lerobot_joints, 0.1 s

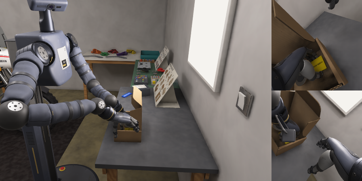R joints 24 69 -51 120 33 -38 37, 478 -249 940, 16 7 -98, 90 41 18, 88, tips 15 -5 124, 21 98 125, 4 98 125, -13 99 122, -28 98 106. L joints 27 -2 -61 82 -10 -78 62, 487 -86 828, 0 0 -100, -100 2 0, 50, tips 15 -14 124, 21 -79 125, 4 -80 125, -13 -80 121, -27 -77 109. Torso joints 798. Base. Camera 527 -1066 1487, 0 93 -37, 100 1 2
{"right_j1.pos": 24.3, "right_j2.pos": 68.5, "right_j3.pos": -51.1, "right_j4.pos": 120.1, "right_j5.pos": 33.2, "right_j6.pos": -37.7, "right_j7.pos": 37.1, "right_grip.pos": 92, "right_thumb_x.pos": 14.9, "right_thumb_y.pos": -5.2, "right_thumb_z.pos": 124.3, "right_index_x.pos": 20.7, "right_index_y.pos": 98.4, "right_index_z.pos": 125.3, "right_middle_x.pos": 4.0, "right_middle_y.pos": 98.3, "right_middle_z.pos": 125.1, "right_ring_x.pos": -12.6, "right_ring_y.pos": 99.0, "right_ring_z.pos": 121.6, "right_little_x.pos": -27.9, "right_little_y.pos": 97.6, "right_little_z.pos": 105.9, "left_j1.pos": 26.7, "left_j2.pos": -1.5, "left_j3.pos": -61.3, "left_j4.pos": 81.8, "left_j5.pos": -9.8, "left_j6.pos": -78.0, "left_j7.pos": 62.1, "left_grip.pos": 52, "left_thumb_x.pos": 14.7, "left_thumb_y.pos": -14.3, "left_thumb_z.pos": 124.3, "left_index_x.pos": 21.3, "left_index_y.pos": -79.1, "left_index_z.pos": 125.4, "left_middle_x.pos": 4.0, "left_middle_y.pos": -80.1, "left_middle_z.pos": 125.3, "left_ring_x.pos": -12.8, "left_ring_y.pos": -80.2, "left_ring_z.pos": 121.3, "left_little_x.pos": -27.3, "left_little_y.pos": -76.6, "left_little_z.pos": 109.3, "t1.pos": 797.7, "forward.pos": 0.0, "left.pos": 0.0, "turn_left.pos": 0.0}

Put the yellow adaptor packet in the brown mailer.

{"right_j1.pos": 24.3, "right_j2.pos": 68.5, "right_j3.pos": -51.1, "right_j4.pos": 120.0, "right_j5.pos": 33.2, "right_j6.pos": -37.7, "right_j7.pos": 37.1, "right_grip.pos": 92, "right_thumb_x.pos": 15.0, "right_thumb_y.pos": -5.0, "right_thumb_z.pos": 124.2, "right_index_x.pos": 20.6, "right_index_y.pos": 99.2, "right_index_z.pos": 125.3, "right_middle_x.pos": 4.0, "right_middle_y.pos": 98.7, "right_middle_z.pos": 125.0, "right_ring_x.pos": -12.6, "right_ring_y.pos": 98.5, "right_ring_z.pos": 121.5, "right_little_x.pos": -27.9, "right_little_y.pos": 98.5, "right_little_z.pos": 106.0, "left_j1.pos": 26.3, "left_j2.pos": -1.5, "left_j3.pos": -61.4, "left_j4.pos": 80.7, "left_j5.pos": -10.3, "left_j6.pos": -76.6, "left_j7.pos": 62.5, "left_grip.pos": 37, "left_thumb_x.pos": 15.7, "left_thumb_y.pos": -26.3, "left_thumb_z.pos": 122.3, "left_index_x.pos": 20.3, "left_index_y.pos": -72.1, "left_index_z.pos": 124.4, "left_middle_x.pos": 4.0, "left_middle_y.pos": -77.3, "left_middle_z.pos": 124.3, "left_ring_x.pos": -11.8, "left_ring_y.pos": -79.2, "left_ring_z.pos": 122.3, "left_little_x.pos": -27.2, "left_little_y.pos": -76.5, "left_little_z.pos": 109.3, "t1.pos": 797.7, "forward.pos": 0.1, "left.pos": 0.0, "turn_left.pos": 0.0}
